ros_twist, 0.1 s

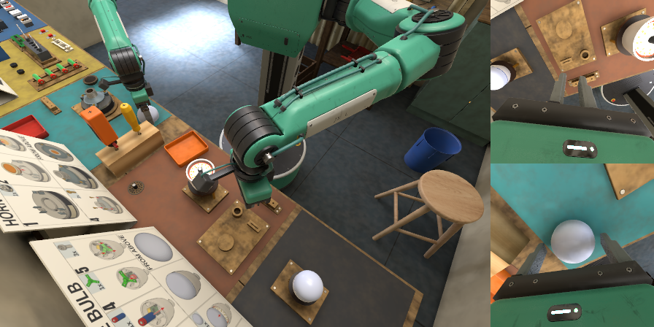R 521 -313 28, 0 0 -100, -61 -79 0, 96. L 742 199 182, 0 0 -100, -73 -69 0, 22. Base. Camera 958 278 657, -52 -21 -83, -43 90 3

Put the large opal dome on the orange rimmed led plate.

right_twist: {linear: {x: -0.001, y: -0.001, z: -0.012}, angular: {x: 0.00, y: 0.00, z: 0.00}}
right_gripper: {position: 0.068}
left_twist: {linear: {x: 0.000, y: 0.000, z: 0.000}, angular: {x: 0.00, y: 0.00, z: 0.00}}
left_gripper: {position: 0.022}
cmd_vel: {linear: {x: 0.000, y: 0.000}, angular: {z: 0.00}}
